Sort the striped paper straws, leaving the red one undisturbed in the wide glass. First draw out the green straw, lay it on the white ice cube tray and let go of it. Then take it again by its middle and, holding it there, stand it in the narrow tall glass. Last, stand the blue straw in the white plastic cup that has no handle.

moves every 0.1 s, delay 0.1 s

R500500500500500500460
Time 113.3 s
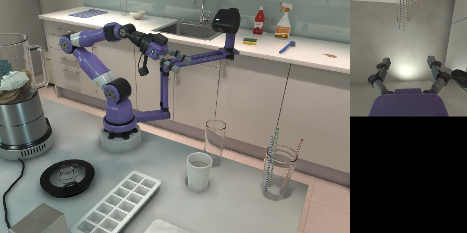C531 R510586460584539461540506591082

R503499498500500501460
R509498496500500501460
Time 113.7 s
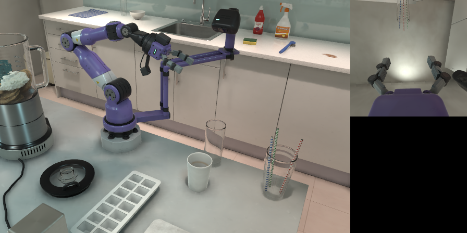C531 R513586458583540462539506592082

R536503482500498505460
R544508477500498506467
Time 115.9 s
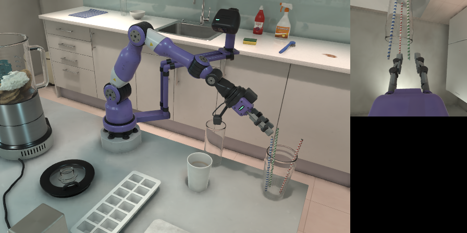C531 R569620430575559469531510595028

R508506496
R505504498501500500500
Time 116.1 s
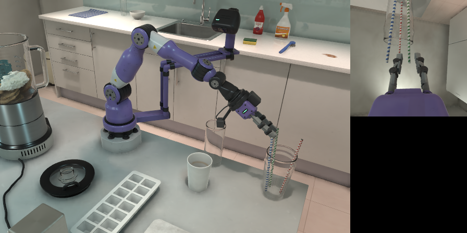C531 R572621429574559470531510595028

R503502499
hold
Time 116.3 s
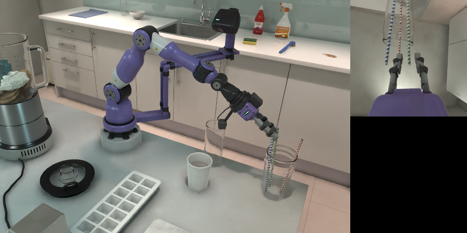C531 R572622428574560470531509595028

hold
hold
R500500500500500500472
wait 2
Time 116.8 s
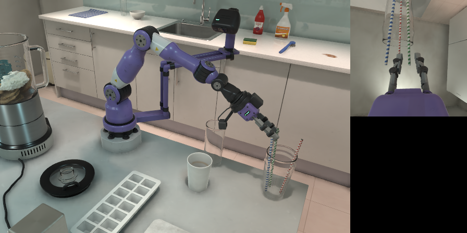C531 R573622428575560470531509595028

hold
hold
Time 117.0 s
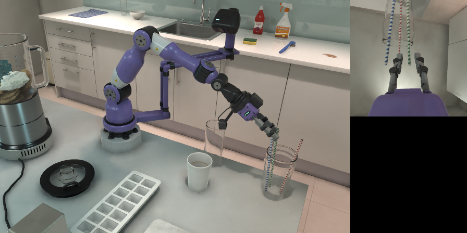C531 R573622428575560470531509595024

hold
hold
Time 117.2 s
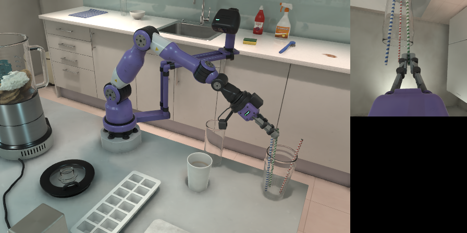C531 R573622428575560470531509595005

hold
R500497500
R501490499
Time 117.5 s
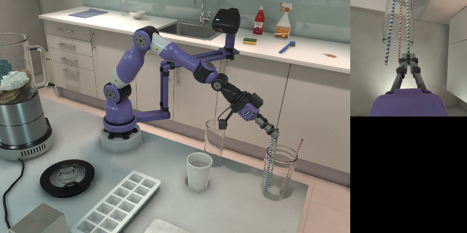C531 R573622428575560470531509595005

R501479498
R502468498
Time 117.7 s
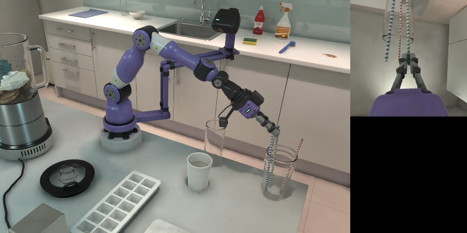C531 R573619428574560470531509595005

R501458498500500499500
R498449498499500498500
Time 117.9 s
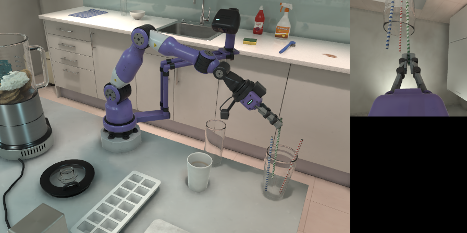C531 R573611428574560470531509595005

R495445499498500496500
R492445501497500494500
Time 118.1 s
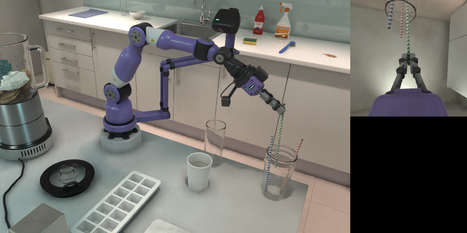C531 R572599427576558469531509595005

R489448501496500495500
R486453500494500496500
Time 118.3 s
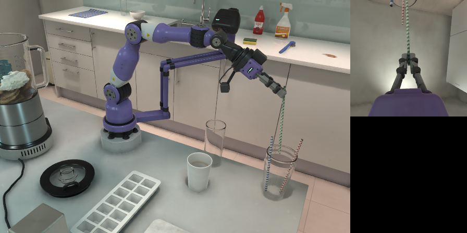C531 R570587428578554468532510594005

R483465494491500500500
R480480486487501508500
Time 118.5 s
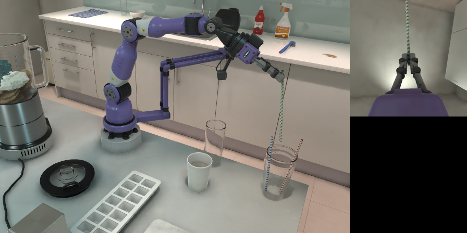C531 R567577427579550465532515594005

R477497480486500516500
R474512477486499522500
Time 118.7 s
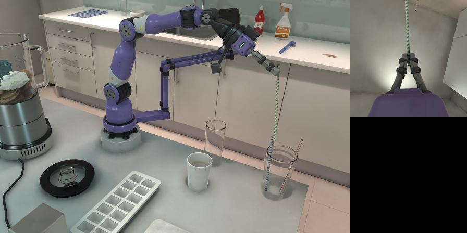C531 R562574424575553460530527591005

R473525478487498525500
R474535480489496526500
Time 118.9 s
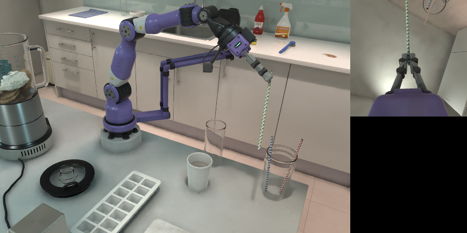C531 R556577419565561455523541588005

R475545483491495525500
R474553485493496524500
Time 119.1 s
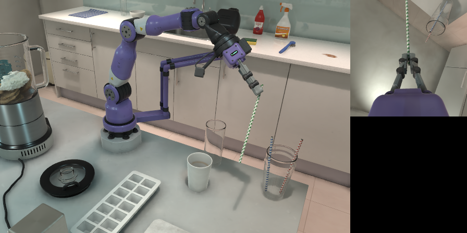C531 R550586415554569452511550586005

R471556488494495523500
R468557490494494524500
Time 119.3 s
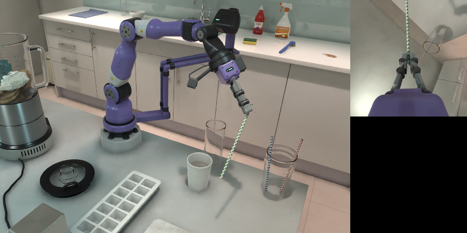C531 R544597412544575450499555583005

R464555493495494524500
R460553496496493525500
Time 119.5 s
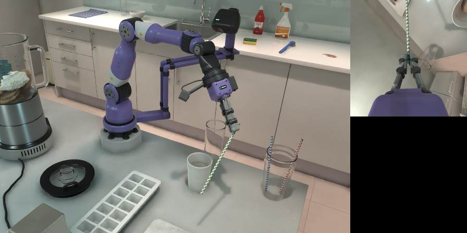C531 R537610410532580449485557580005

R456550499496492525500
R453546501496491526500
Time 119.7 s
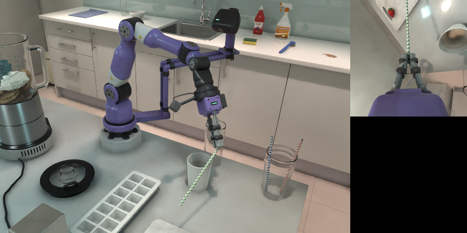C531 R528621410520583448470556577005

R450542503497490527500
R447539505499489527500
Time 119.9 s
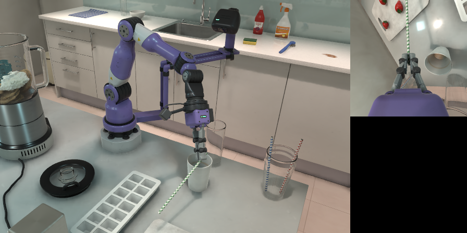C531 R517631410508584447454550573005

R444535507500488528500
R442531510501487529500
